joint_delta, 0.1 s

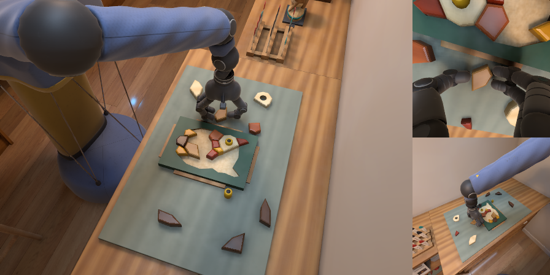R joints 113 13 -120 105 -61 16 -23, 708 40 27, 0 0 -100, -92 -39 0, 40, tips 0 -31 159, 15 31 160, -15 31 161. Torso joints 611. Base. Camera 980 -578 893, -26 49 -83, 88 47 0

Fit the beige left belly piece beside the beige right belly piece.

R500500500500500500500490t500506500i500495500m500494500 B500500500
